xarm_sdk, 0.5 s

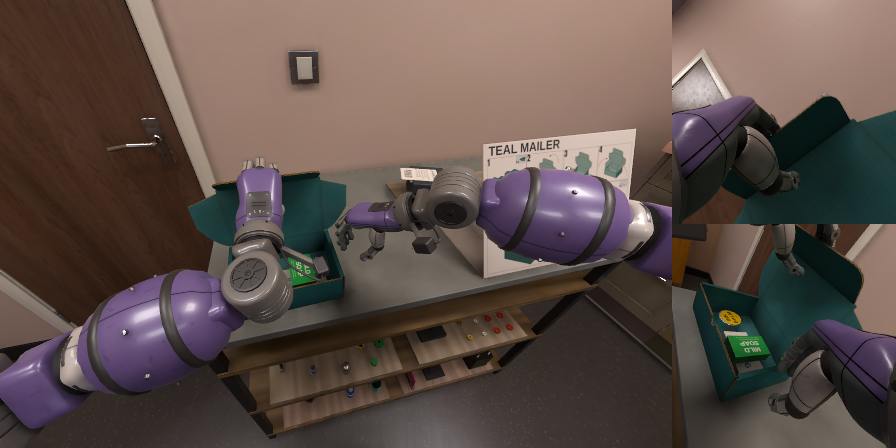R 509 -147 943, 13 15 -98, 71 67 20, 31, tips 16 25 123, 21 70 125, 4 73 125, -13 72 121. L 589 1 1063, 89 1 -46, -45 10 -89, 34, tips 15 -23 124, 21 -71 126, 4 -71 125, -12 -71 121. Base. Head -14 40. Camera 173 -21 1312, 74 -19 -64, -25 -97 0
right.set_servo_cartesian([508.9, -147.3, 942.6, 168.4, -1.2, 133.5])
right.set_gripper_position(276)
right.move_thumb(15.6, 25.4, 123.4)
right.move_index(21.1, 69.8, 124.7)
right.move_middle(4.0, 73.3, 125.3)
right.move_ring(-12.8, 72.0, 121.3)
left.set_servo_cartesian([589.3, 1.2, 1063.4, -117.2, 5.2, -91.8])
left.set_gripper_position(297)
left.move_thumb(15.2, -22.5, 124.0)
left.move_index(20.6, -71.2, 125.5)
left.move_middle(3.9, -71.0, 124.9)
left.move_ring(-12.3, -71.3, 121.3)
base.move(0.0, 0.0, 0.0)
head.move(-14.3, 40.0)

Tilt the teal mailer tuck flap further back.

right.set_servo_cartesian([524.9, -165.6, 968.7, 162.0, -15.1, 119.6])
right.set_gripper_position(291)
right.move_thumb(15.6, 23.4, 124.4)
right.move_index(21.1, 70.8, 125.7)
right.move_middle(4.2, 70.7, 125.4)
left.set_servo_cartesian([541.1, 5.1, 1089.3, -117.6, 3.7, -91.8])
left.move_thumb(15.2, -22.7, 124.0)
left.move_index(21.4, -71.3, 124.6)
left.move_middle(3.6, -71.4, 124.9)
left.move_ring(-12.3, -71.1, 121.3)
base.move(-0.1, 0.1, 0.0)
